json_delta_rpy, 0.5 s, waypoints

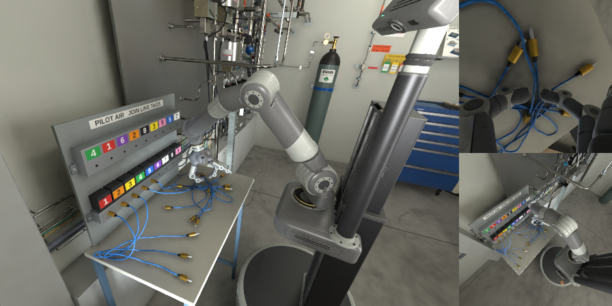R 549 -16 755, -20 -10 -98, -67 -71 21, 17, tips 0 -21 158, 30 125 157, 0 19 160, -30 125 157. Camera 97 750 1353, 36 -82 -45, -90 -43 6

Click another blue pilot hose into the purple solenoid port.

{"arm": {"position": {"x": 0.0, "y": 0.1, "z": -10.9}, "rotation": {"roll": 0.0, "pitch": -0.1, "yaw": 0.0}, "grip": 0.01, "thumb": {"thumb_x": 0.0, "thumb_y": 6.1, "thumb_z": 0.2}, "index": {"index_x": 0.0, "index_y": 0.0, "index_z": 0.2}, "middle": {"middle_x": 0.0, "middle_y": -10.7, "middle_z": 0.0}, "ring": {"ring_x": 0.0, "ring_y": 0.3, "ring_z": -0.3}}}
